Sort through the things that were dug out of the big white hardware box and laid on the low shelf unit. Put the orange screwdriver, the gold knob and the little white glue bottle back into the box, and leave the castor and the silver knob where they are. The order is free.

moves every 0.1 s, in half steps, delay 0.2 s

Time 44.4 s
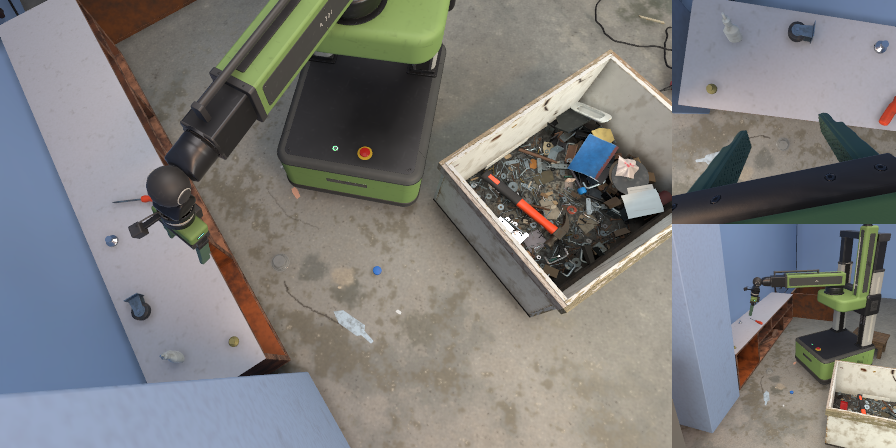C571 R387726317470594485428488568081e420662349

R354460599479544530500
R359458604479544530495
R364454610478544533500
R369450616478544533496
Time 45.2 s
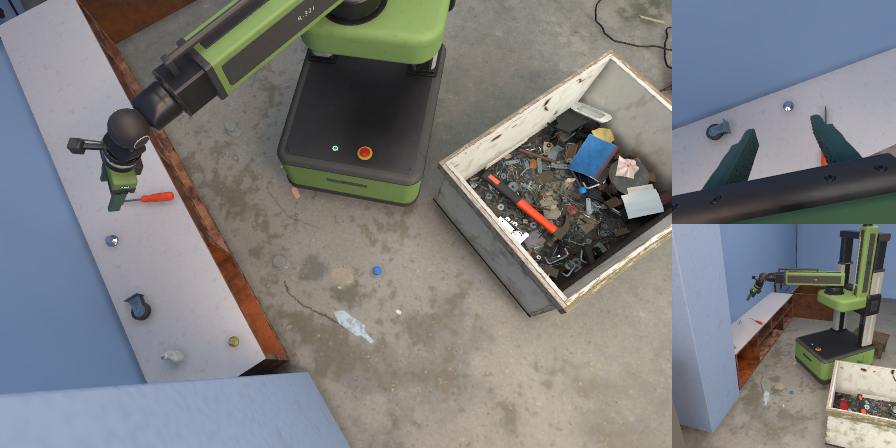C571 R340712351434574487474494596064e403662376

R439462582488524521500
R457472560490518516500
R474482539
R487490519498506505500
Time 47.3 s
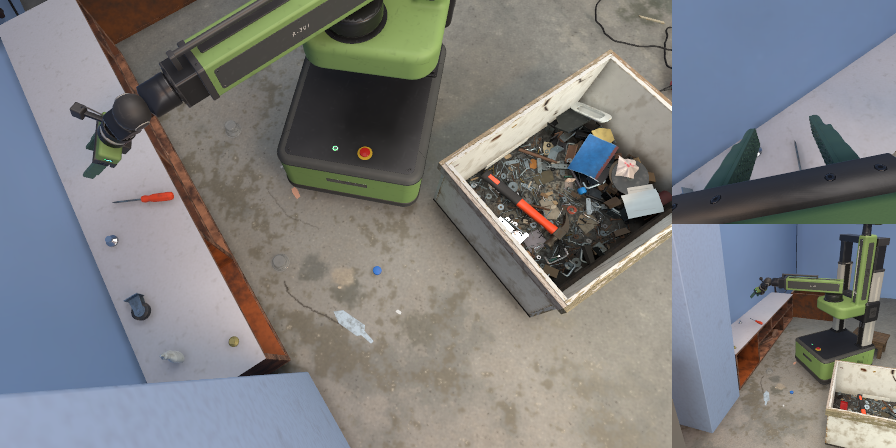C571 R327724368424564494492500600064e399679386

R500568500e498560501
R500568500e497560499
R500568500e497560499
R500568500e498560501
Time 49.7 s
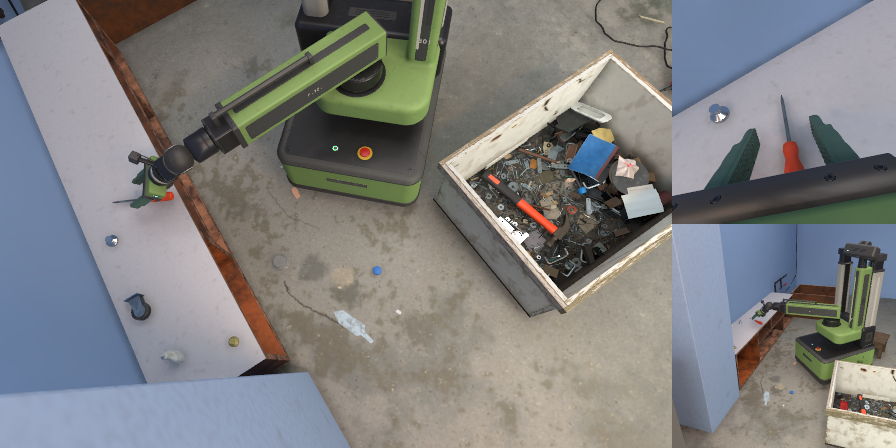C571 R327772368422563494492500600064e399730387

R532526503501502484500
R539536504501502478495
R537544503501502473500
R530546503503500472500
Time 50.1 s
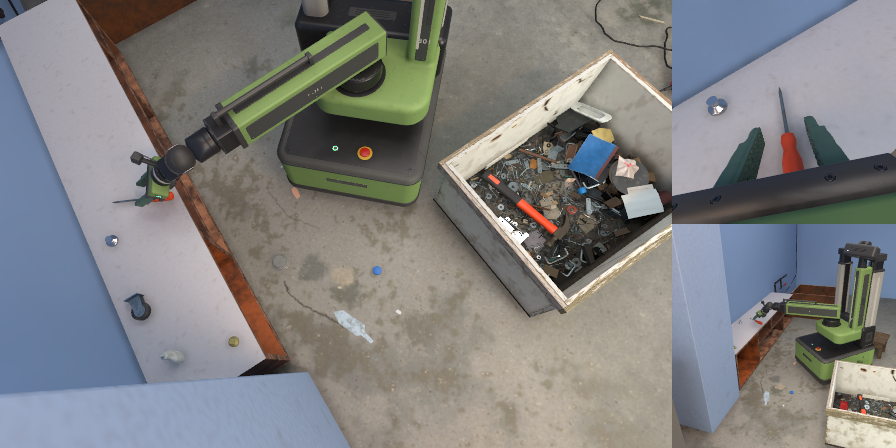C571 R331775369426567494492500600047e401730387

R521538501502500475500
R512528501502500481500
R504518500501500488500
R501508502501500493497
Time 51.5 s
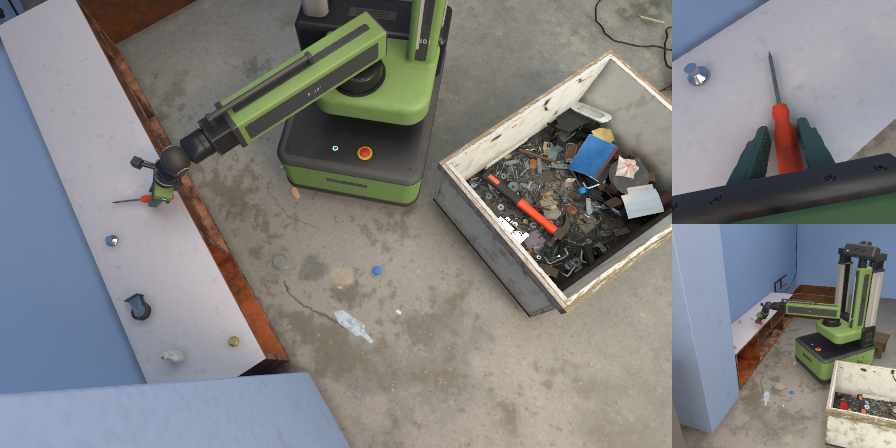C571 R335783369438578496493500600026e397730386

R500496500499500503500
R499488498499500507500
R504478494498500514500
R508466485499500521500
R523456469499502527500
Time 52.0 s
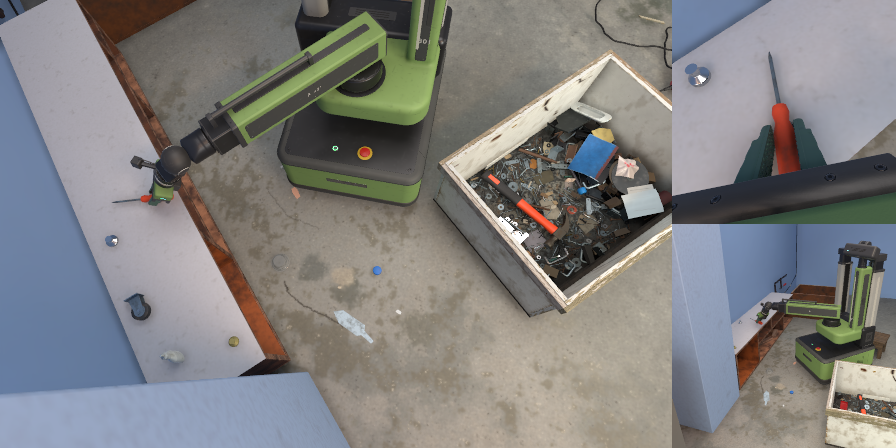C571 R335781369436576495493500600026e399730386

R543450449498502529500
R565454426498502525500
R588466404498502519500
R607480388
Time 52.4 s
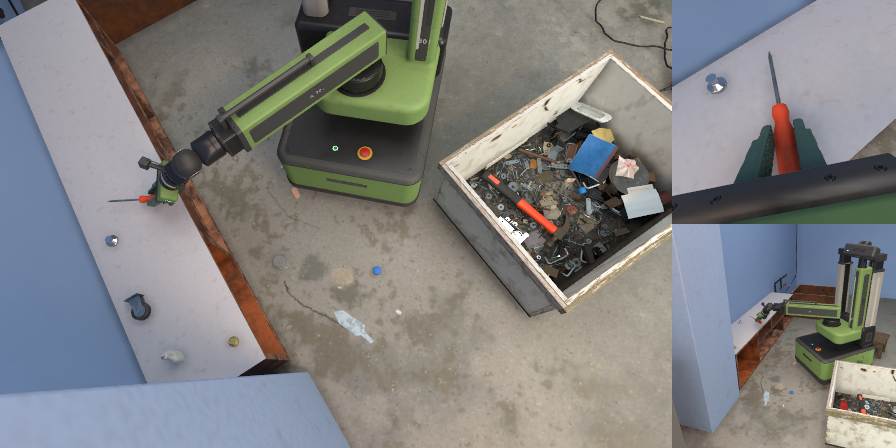C571 R340775362425566496494500600026e410730381

R622490379500498504500
R631496375501492502500
R635500373500486500500
R639500371499480498500
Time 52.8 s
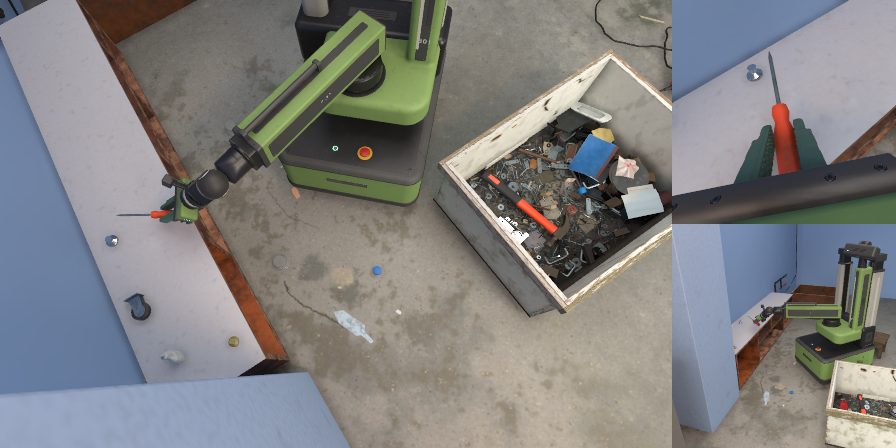C571 R358772344422562495494499600026e426730367

R639502371499474498500
R644502373499470498500
R646502377499468498500
R653502382499466498500
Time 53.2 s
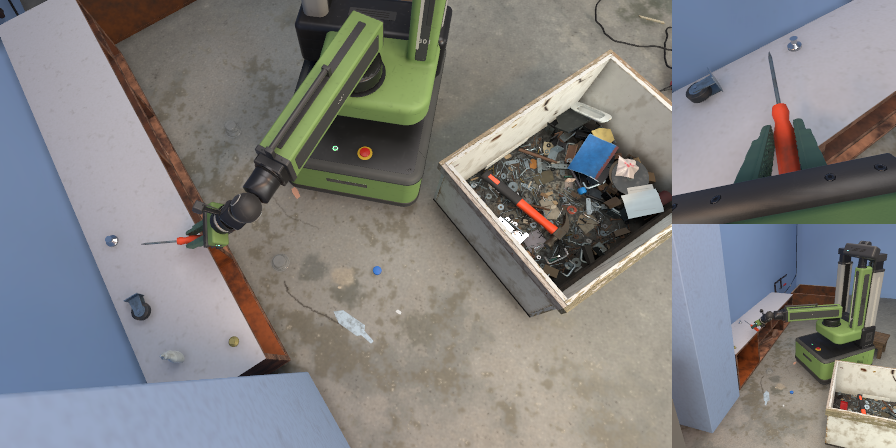C571 R378772327422562488484499599026e444730356

R656502390499466498500
R661502396501466497500
R664502401501464497500
R669502408501464497500
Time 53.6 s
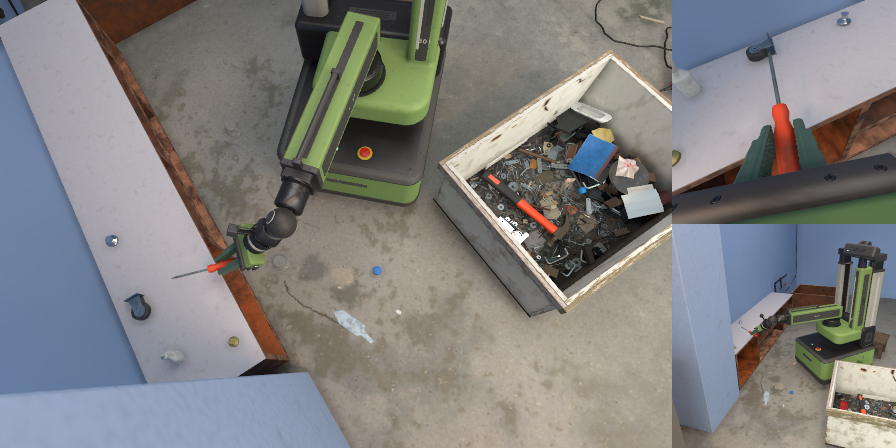C571 R405772306426562473465500594026e462730349

R671504413501462497500
R677504420501460497500
R679504425500458496500
R681506433500458496500
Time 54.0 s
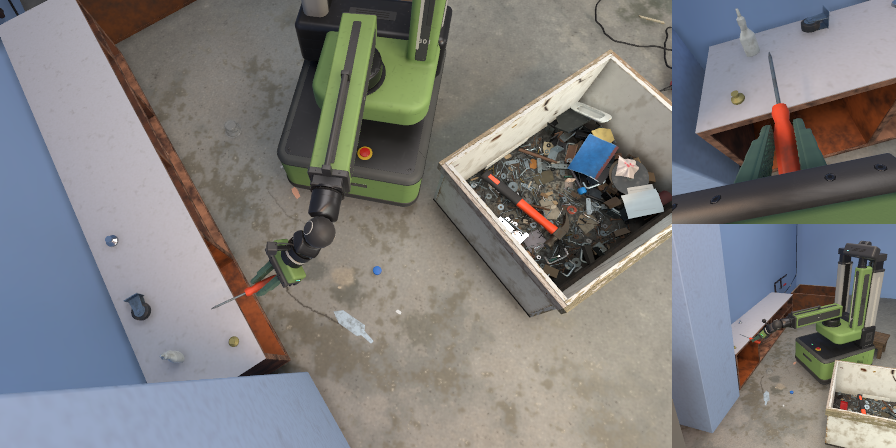C571 R432772292433562459447499585026e480730344

R683506439501456497500
R687506446503456496500
R687506452503454496500
R690506462503456496500
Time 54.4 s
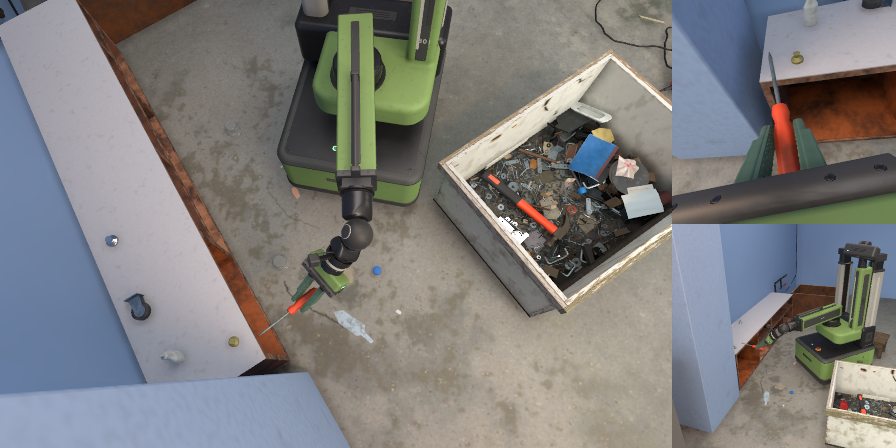C571 R461772282445563446430500571026e497730344

R691506470503456496500
R693506478503456496500
R693506487503456496500
R694506495503456496500
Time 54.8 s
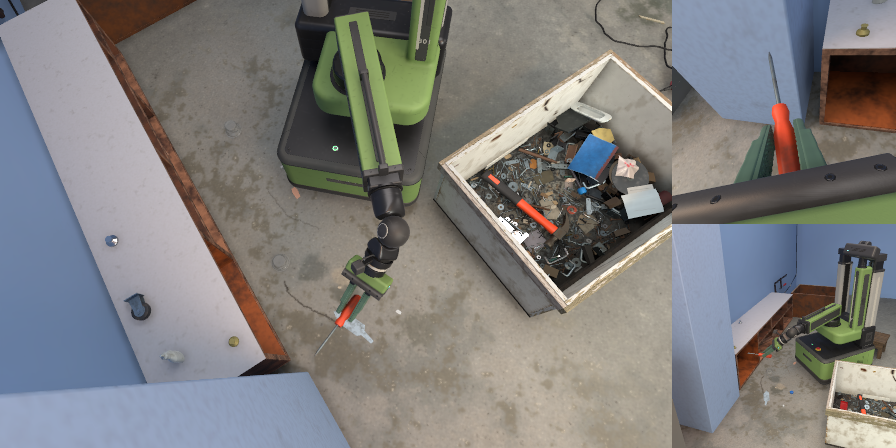C571 R487773278457564436417499555026e513730345

R695506506504456498500
R695506515504456498500
R692506523504456498500
R692506532504456498500
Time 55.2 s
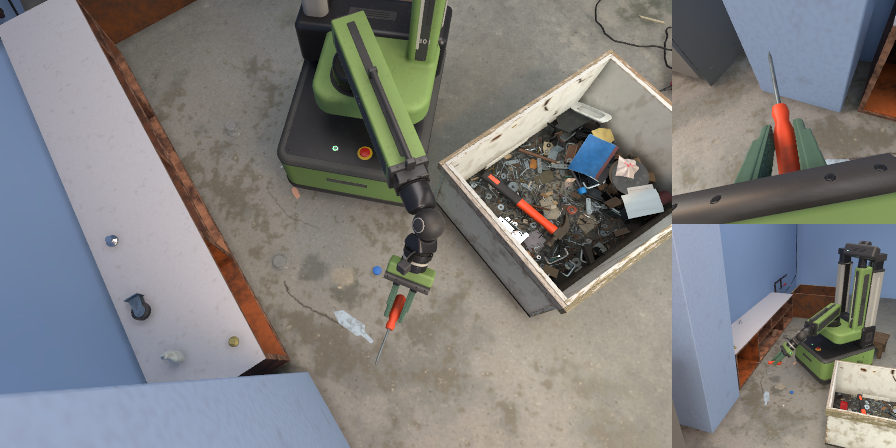C571 R521774278475565428405499532026e529730349

R689506542504456498500
R688506549504456498500
R686506559504456498500
R683506565504456498500
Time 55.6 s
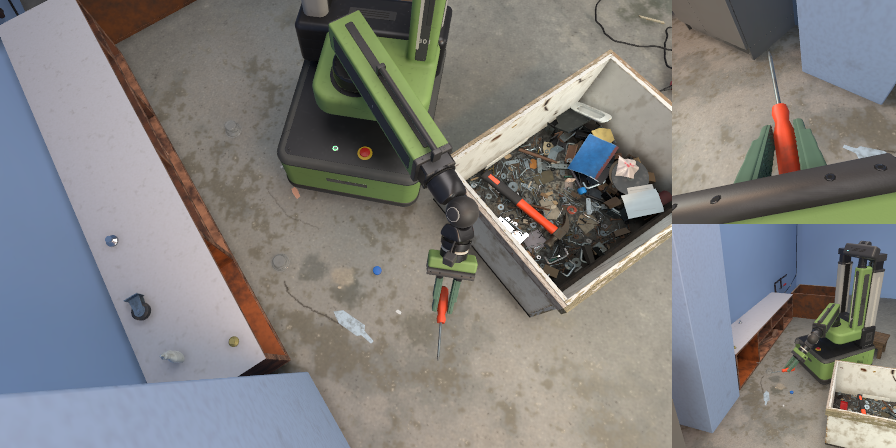C571 R551775284492566426400499510026e545730355

R679506575504456498500
R676504583504456498500
R672504590504456498500
R667504598504456498500
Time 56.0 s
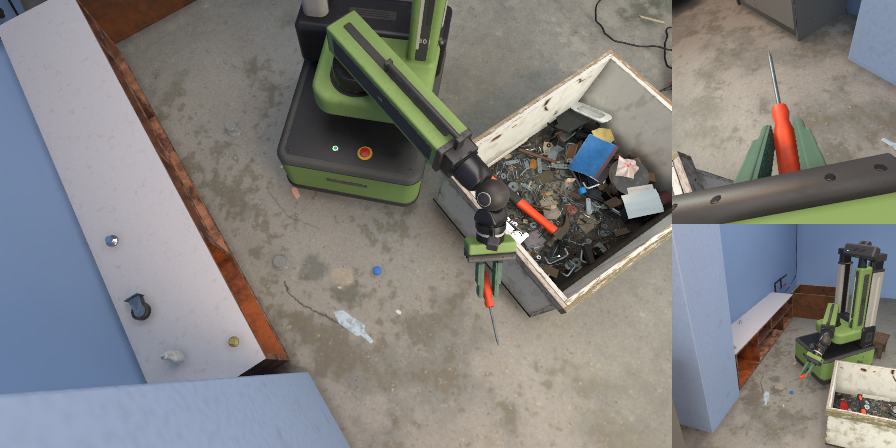C571 R580775295509567427401499487026e558730364

R662506605504456500500
R659506613504456500500
R653504619504458500500
R647504626504458500500
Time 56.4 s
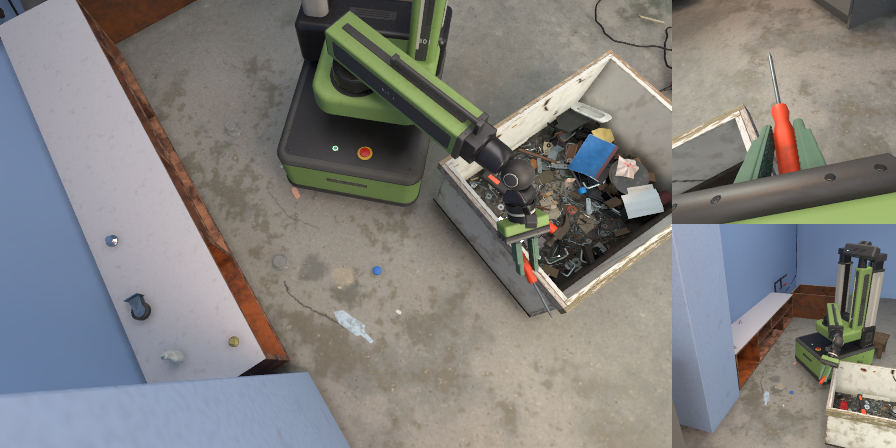C571 R606776311526568432407499464026e571730374

R641504633503458501500
R635506638503456501500
R629510643504456503500
R618518644508458507500
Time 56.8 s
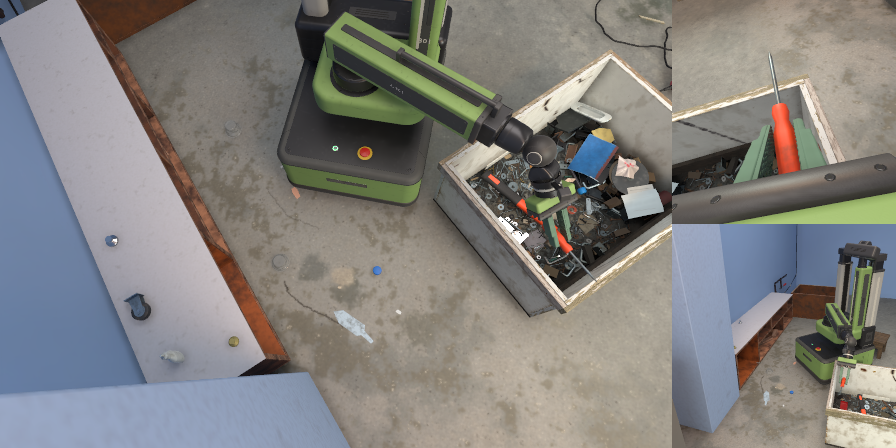C571 R628777332539570440417499445026e582730386

R606530642513460514500
R589546639520460524500
R574560635525462535500
R560570633530462546500
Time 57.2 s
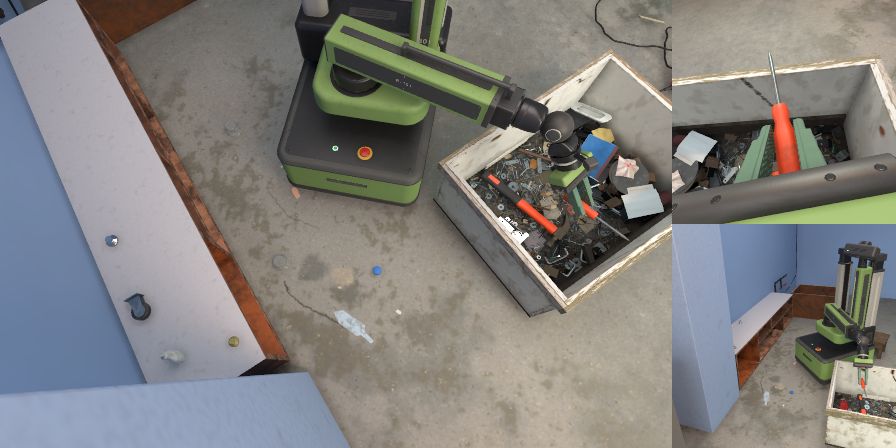C571 R646780354546575453431498428026e593730397

R544574632533462553500
R530568630536462558500
R518556628538462557500
R510542621536464554500
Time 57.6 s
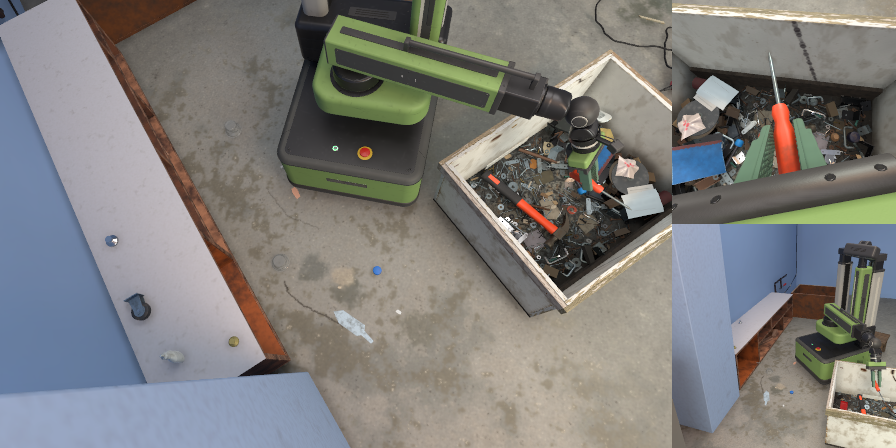C571 R653790372534589471445494417026e610730402

R505526606533468547500
R502516585527476538500
R500506562520482528500
R499502540513488518500
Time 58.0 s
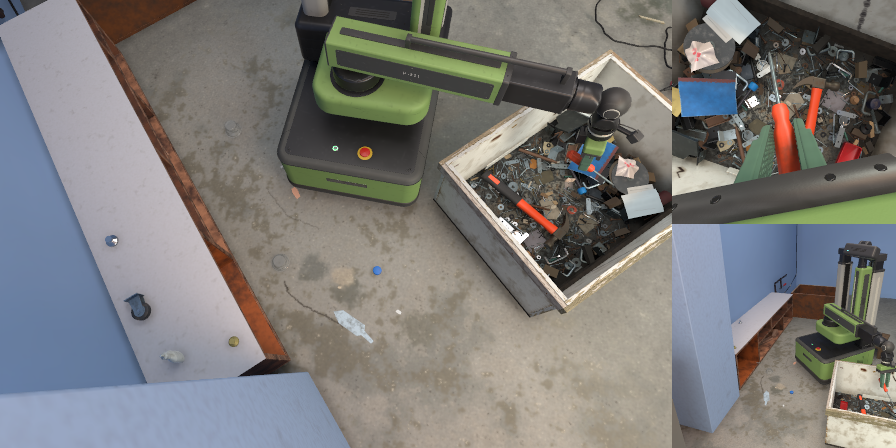C571 R655797392508599494464497407026e626730405

hold
hold
hold
hold
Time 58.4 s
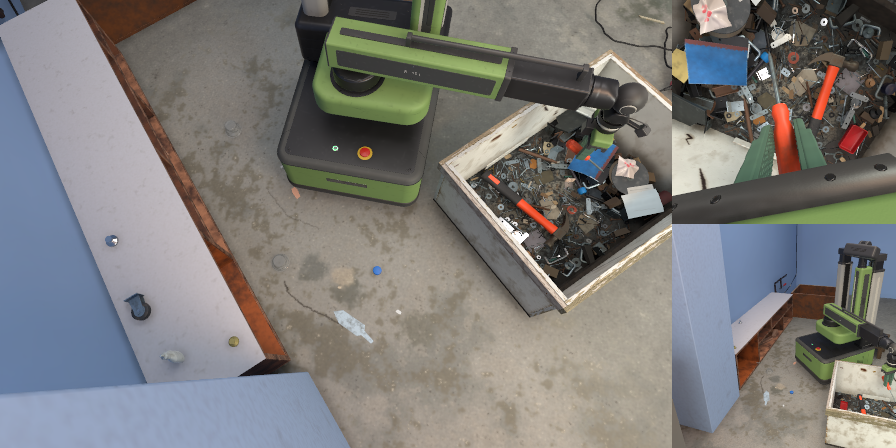C571 R655797398500600500469500405026e631730406

R500502500
R500510500e502512499
R500526500e502528499
R500546500e502542499
R500562500e502554499
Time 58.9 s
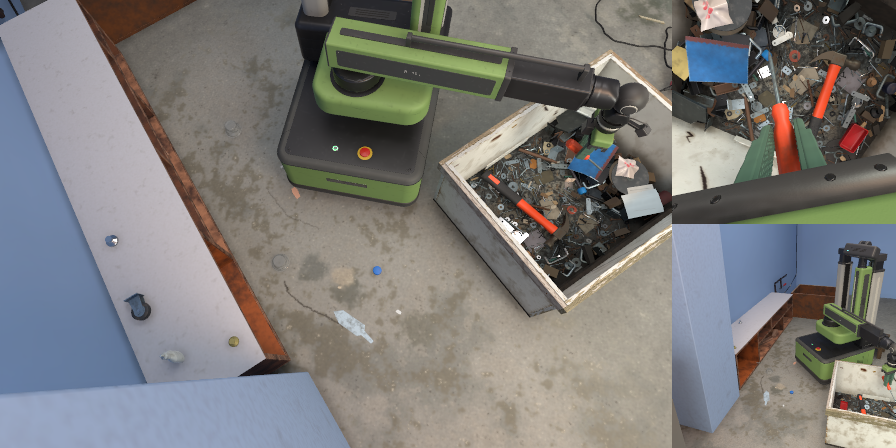C571 R655798398500600500469500405026e631731406

R500570500e502560499
R500568500e502562499
R500556500e502558499
R500538500e502538499
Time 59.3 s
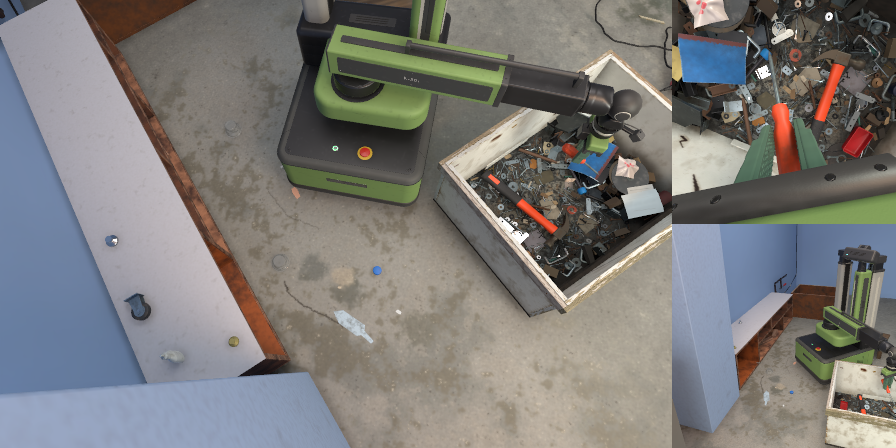C571 R655808398500600500469500405026e631740406

R500518500
hold
hold
hold
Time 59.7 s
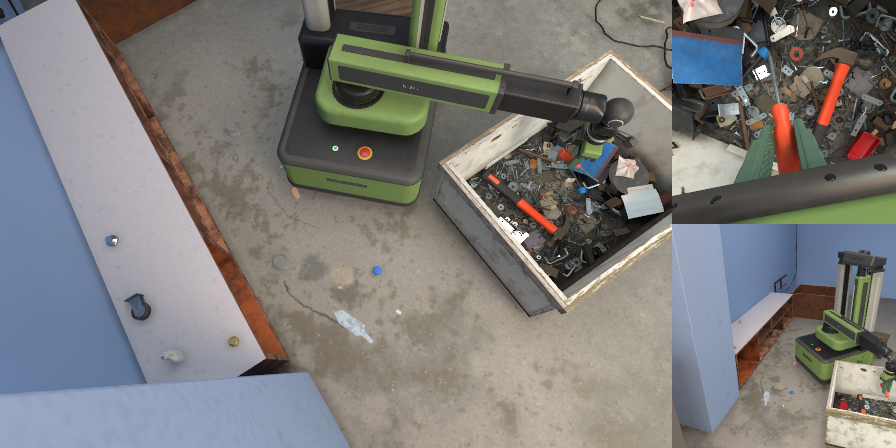C571 R655812398500600500469500405026e631745406

R500500500500500500538
hold
hold
hold
hold
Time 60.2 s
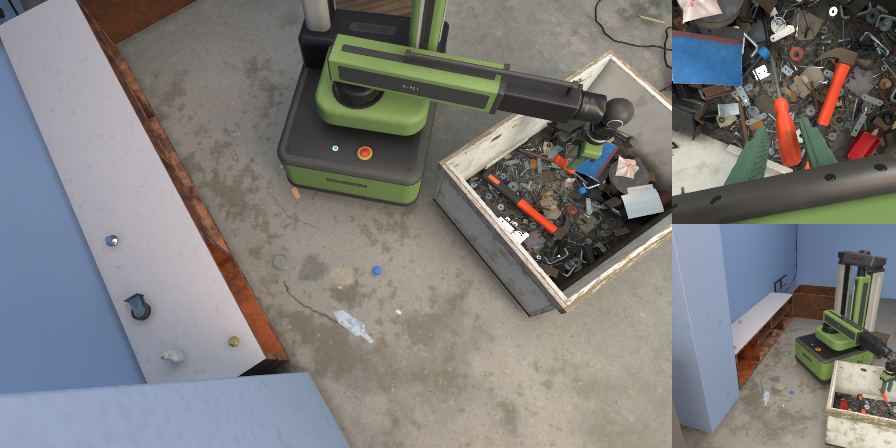C571 R655812398500600500469500405053e631745406

hold
hold
hold
hold
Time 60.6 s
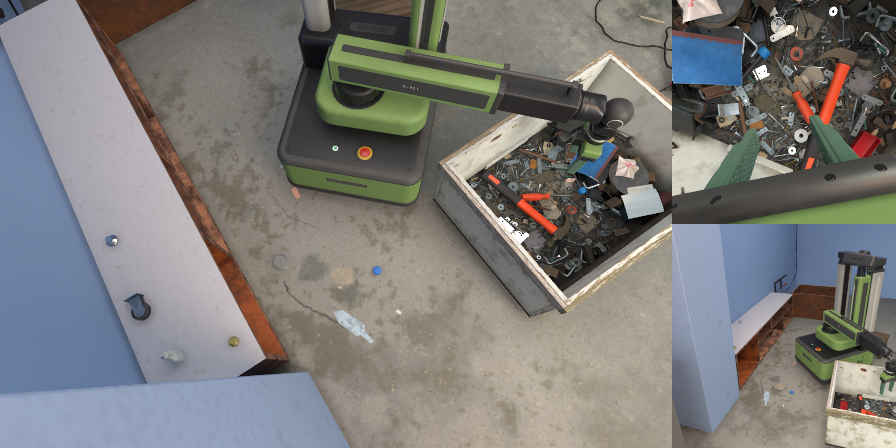C571 R655812398500600500469500405064e631745406

R500498500
R500488500e502488499
R500470500e502472499
R500450500e502454499
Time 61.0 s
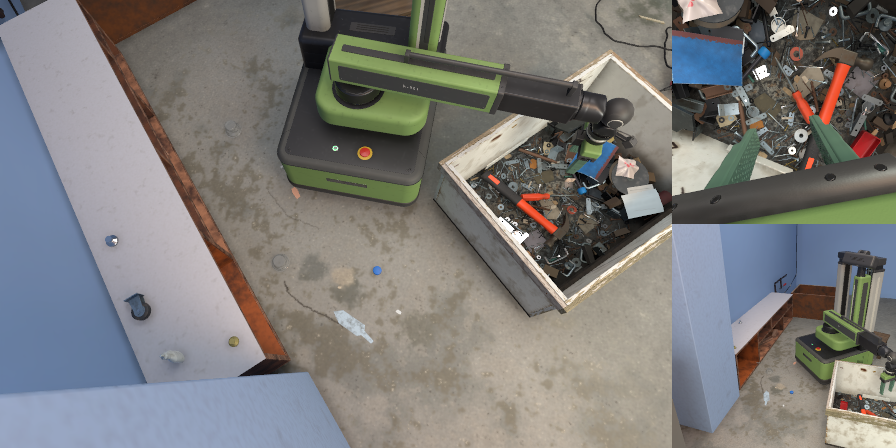C571 R655812398500600500469500405064e631745406

R500436500e502444499
R500430500e502440499
R500432500e502438499
R500444500e502444499
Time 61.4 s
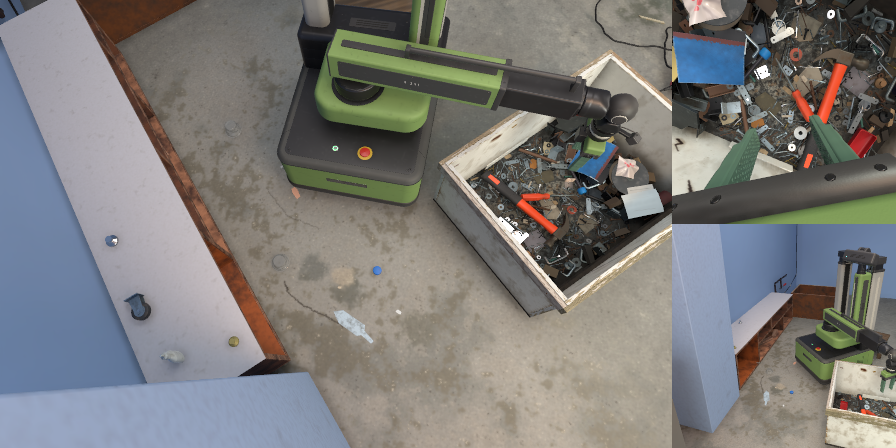C571 R655805398500600500469500405064e631737406

R500462500e502464499
hold
hold
hold
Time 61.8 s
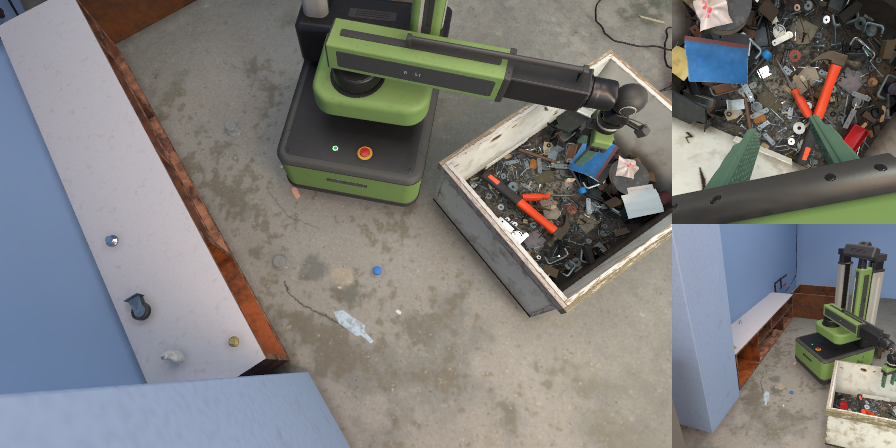C571 R655797398500600500469500405064e631730406

hold
R500500487498502496500
R499500470496506491500
R494498441492512482500
R490494412485518472500
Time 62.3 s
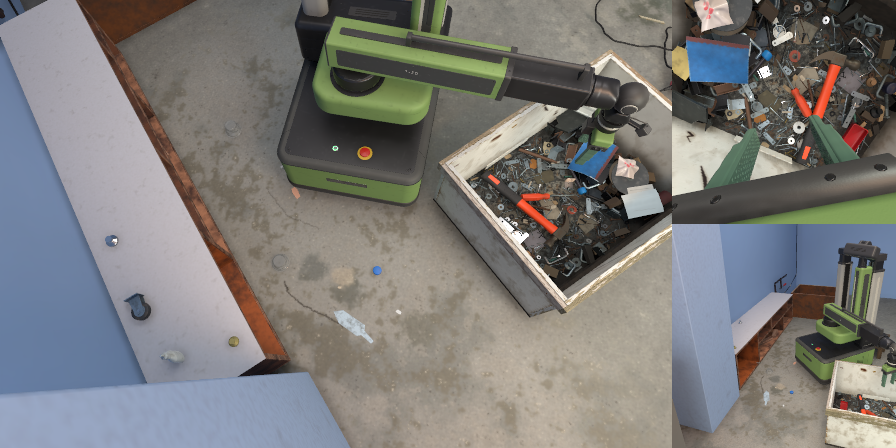C571 R655797397501600499469500405064e630730405

R484486380478526462500
R475474353474532453500
R465458335468536446500
R453444328467536443500
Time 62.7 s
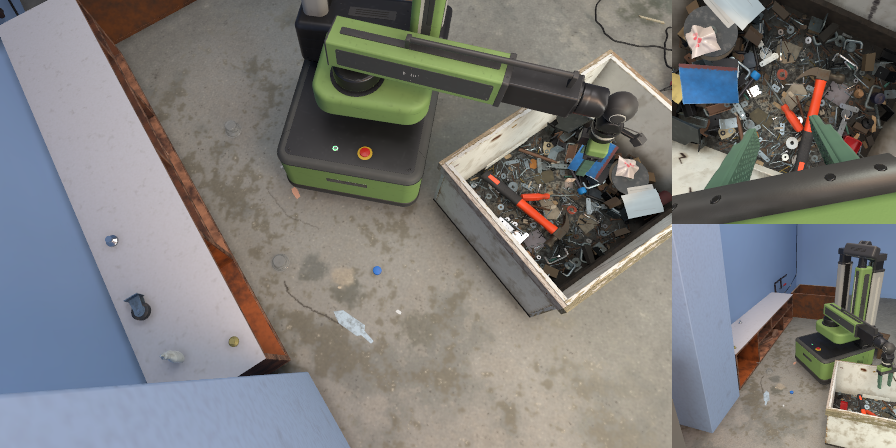C571 R653795380519598488457498410064e617730397

R437432328463536444500
R427426333465536448500
R412428340467536458500
R401434345472536464500
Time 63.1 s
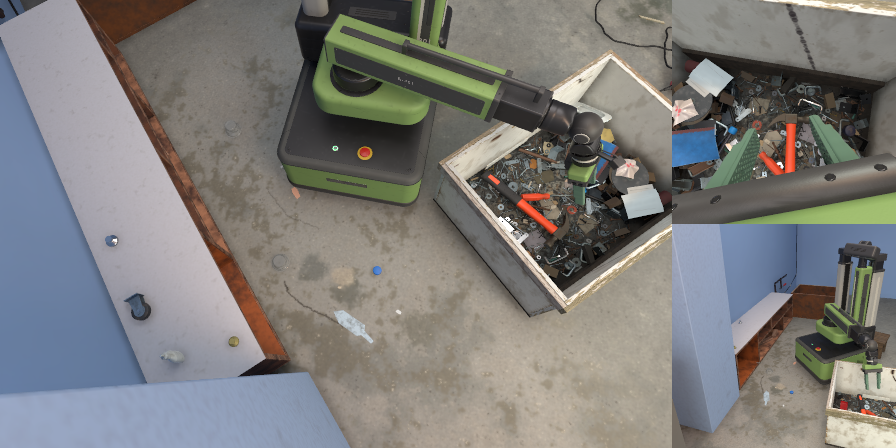C571 R645786353542584466439498421064e595730388

R389448351477538475500
R377462354483538483500
R368476359489538492500
R361484364493538494500
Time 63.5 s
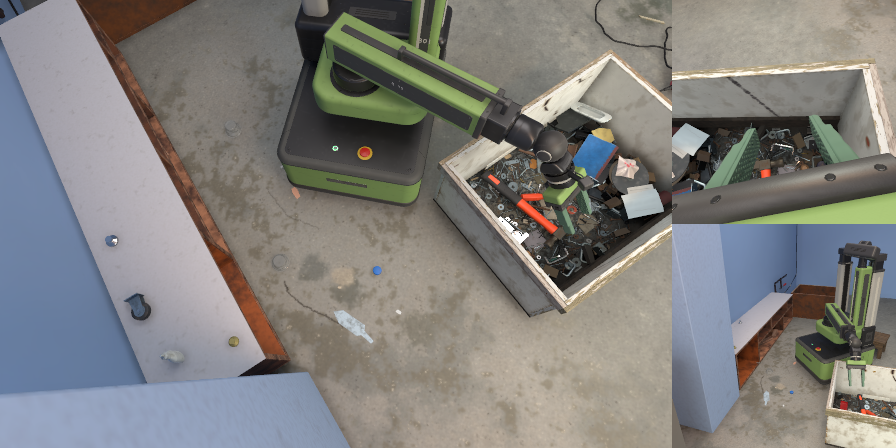C571 R631778332547572449426500432064e578730380

R353488370495540498500
R348490377495540498500
R341492382496540500500
R338492390496540500500
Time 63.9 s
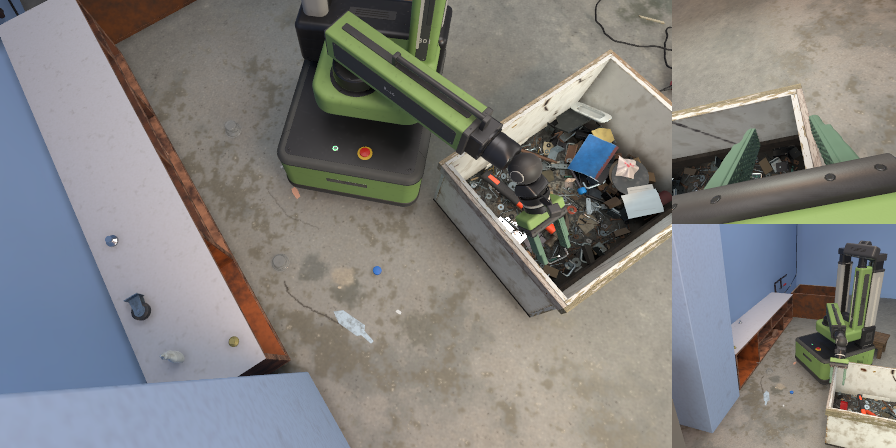C571 R609776310538568438414501448064e565730369

R333492397496540500500
R329492403496540500500
R324492412496540500500
R321492418496540500500
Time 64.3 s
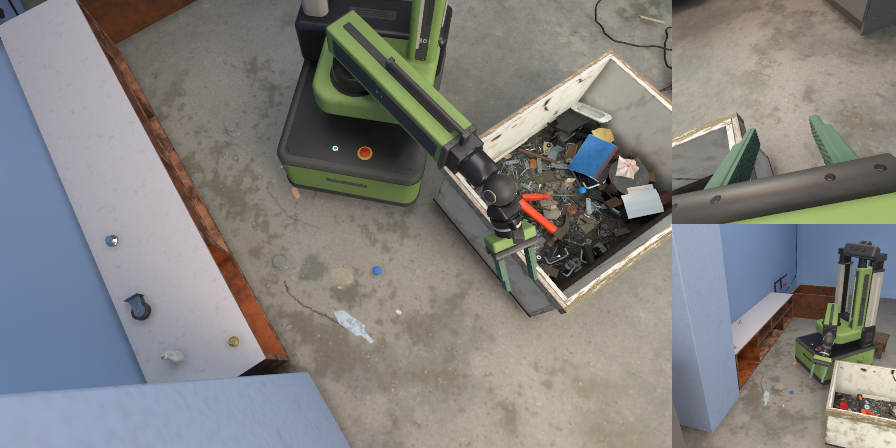C571 R580774291523567429405501470064e552730359

R316492427496540502500
R313492435496540502500
R311492445496540502500
R310492452496540502500
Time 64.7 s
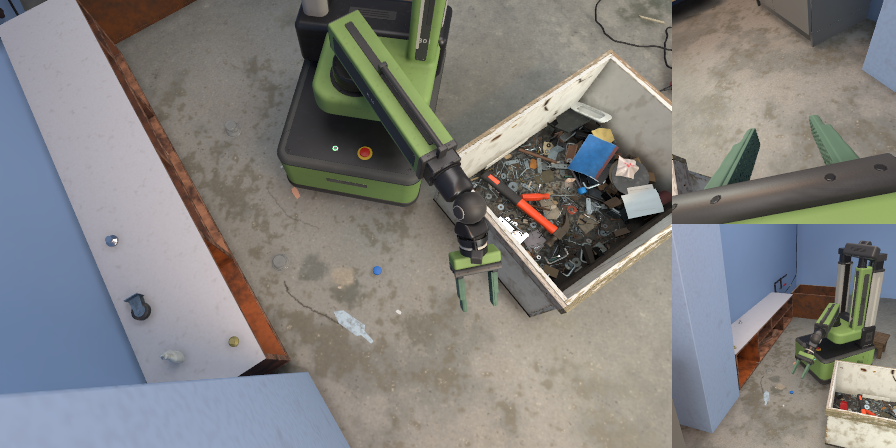C571 R556774280510565425401501488064e537730352

R307492460496540502500
R306492467496540502500
R305490479496540502500
R304490486496540502500
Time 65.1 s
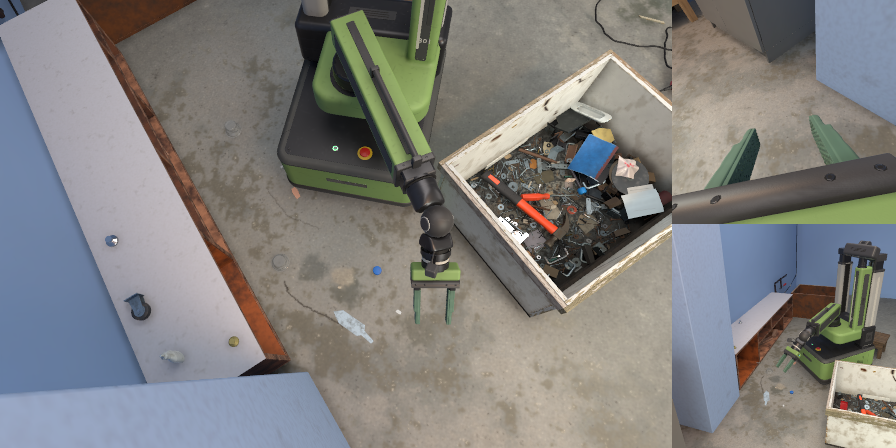C571 R522772271492563423401501511064e521730347

R303490495496540502500
R302492502497538504500
R303492508497538504500
R305492512497536504500
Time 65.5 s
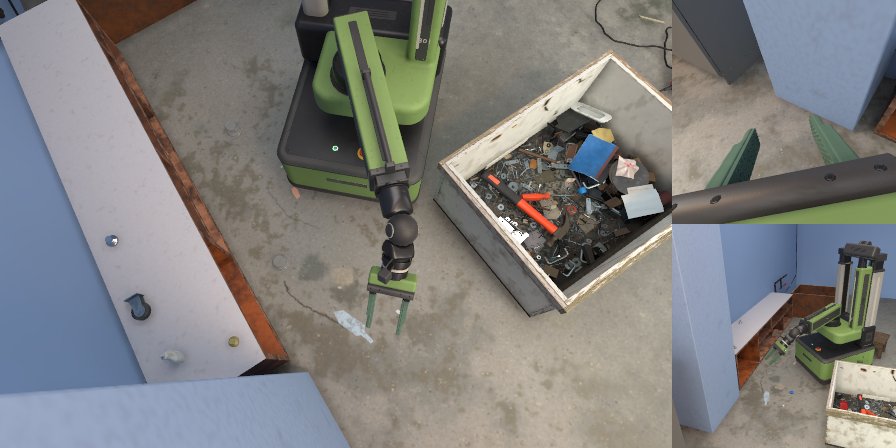C571 R492771270476561425405501531064e505730345

R306492511497532504500
R307494508499528503500
R308496506499522503500
R309498503500518500500
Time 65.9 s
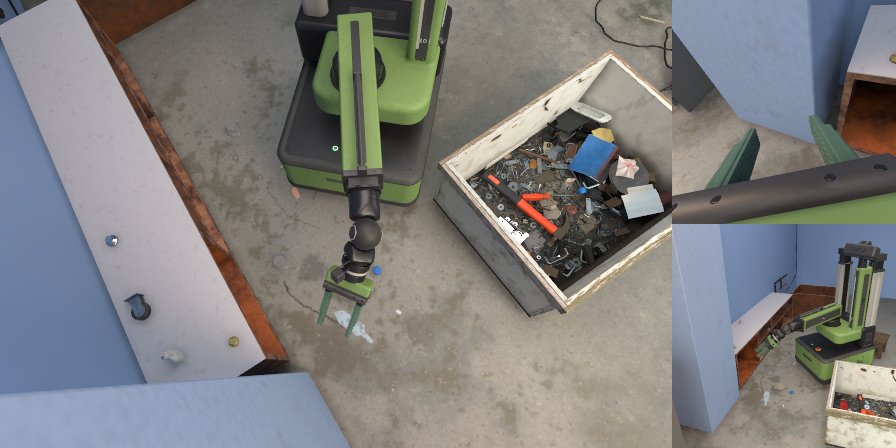C571 R461770271463560429412500547064e488730343

R312498504500514500500
R318498508501512502500
R340498511501510502500
R363498513501508502500
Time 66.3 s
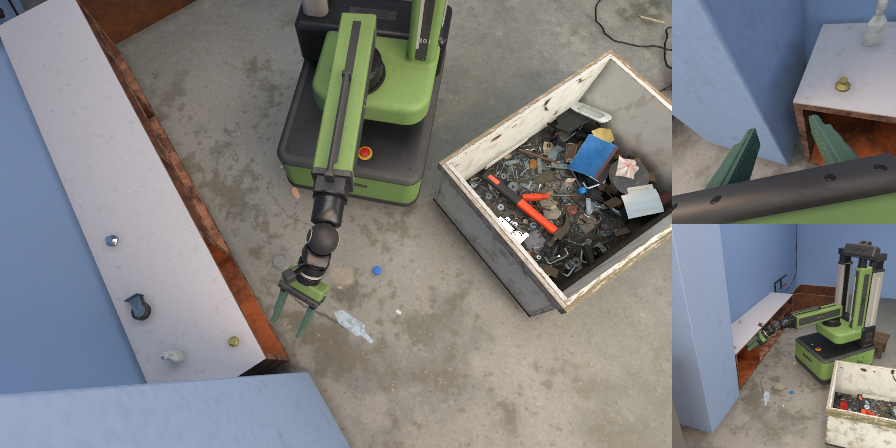C571 R435770271457560432416501554064e466730341

R398498512500508500500
R429498509
R460498505
hold
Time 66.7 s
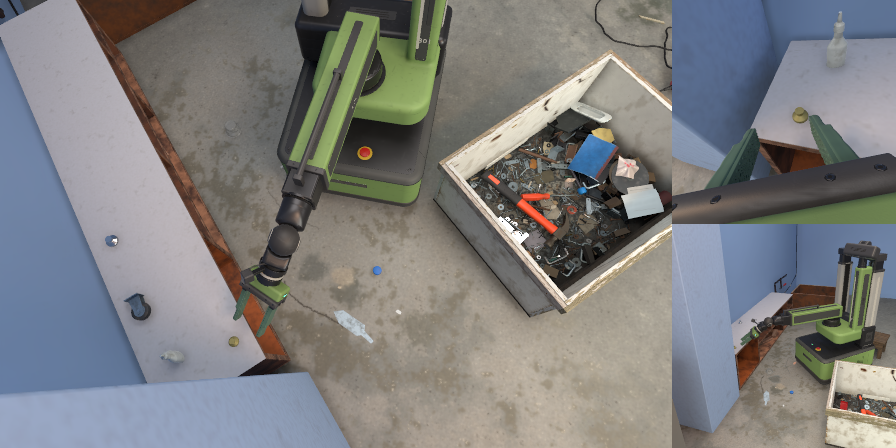C571 R414770273454560434418500557064e452730341

R492500502
hold
hold
hold
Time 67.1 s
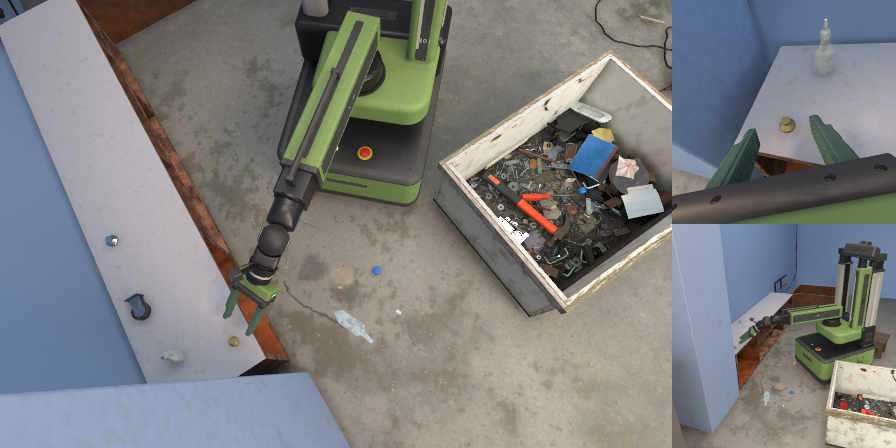C571 R410770273454559434419500558064e451730341

R497504493502500499497
R491510485505500497500
R480520472510500493494
R472528460514500491490
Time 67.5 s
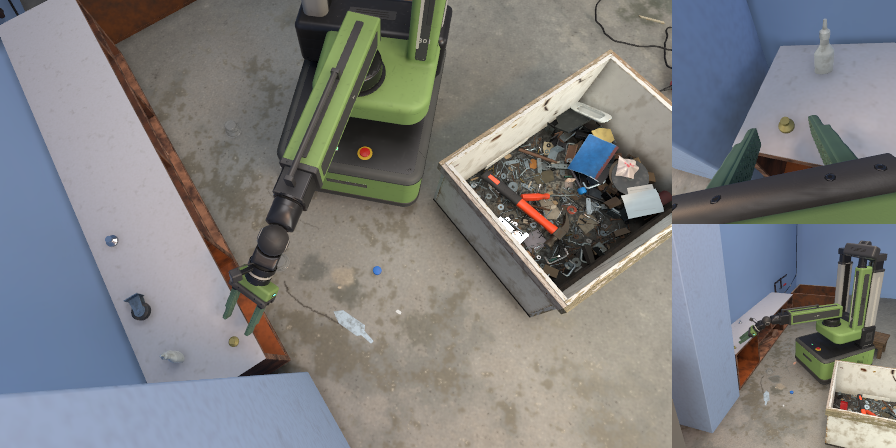C571 R410770273454560435419500558061e450730339

R469536457516500488500
R472538458518500487497
R476538467518500487500
R481534474516500488500
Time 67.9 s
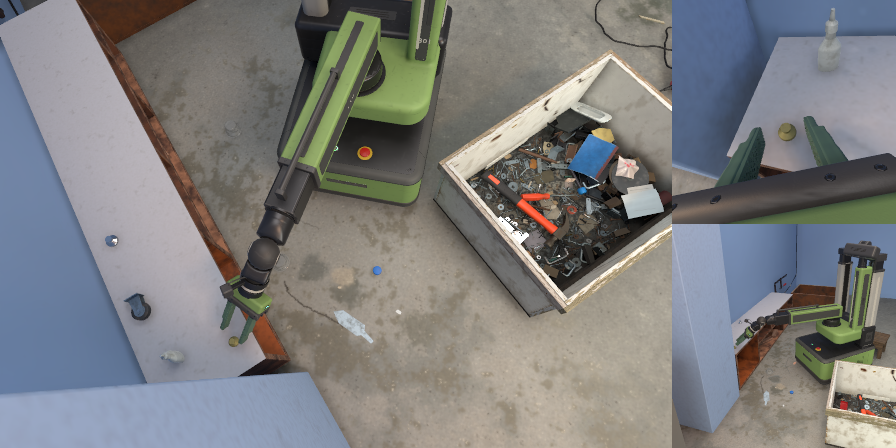C571 R405776266458569441419500558048e444730330

R485526483515500489500
R492520488
R495512494506500495500
hold
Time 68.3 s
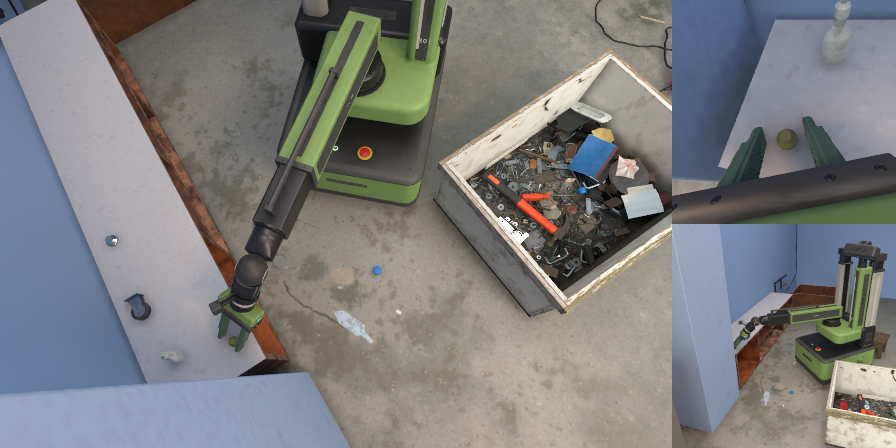C571 R403780263462575446419500558048e438730322

hold
hold
R500500500500500500460
R500498500500500500460
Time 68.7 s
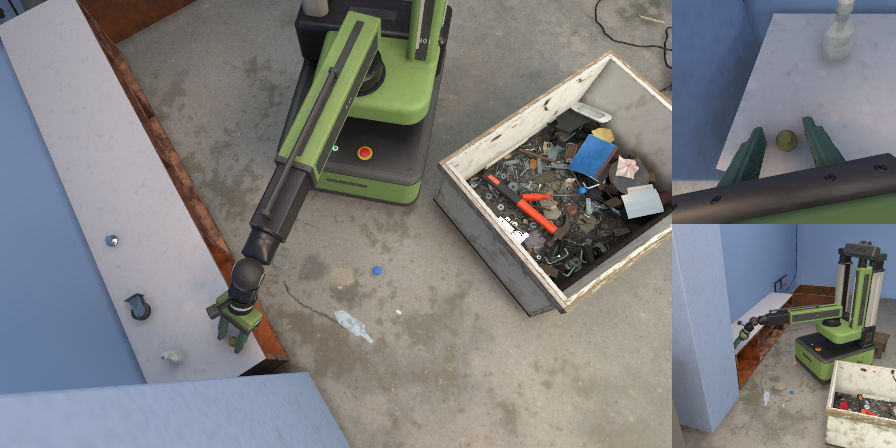C571 R403781262462576447419500558048e438730321

R500498500500500500460
R500498500500500500471
hold
hold
